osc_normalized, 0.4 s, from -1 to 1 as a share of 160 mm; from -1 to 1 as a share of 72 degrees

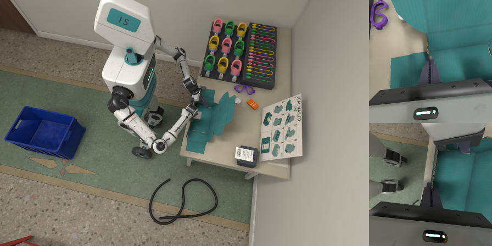R 416 -27 799, 0 26 -97, 100 3 1, 3. L 493 108 814, 54 2 -84, 4 -100 0, 3. Base. Camera 491 -687 2159, -8 41 -91, 97 24 2

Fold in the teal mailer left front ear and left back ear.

[-0.002, 0.000, -0.001, -0.001, 0.000, 0.000, 0.54, -0.030, -0.002, -0.038, -0.005, 0.158, -0.001, 0.95, 0.000, 0.000, 0.000]
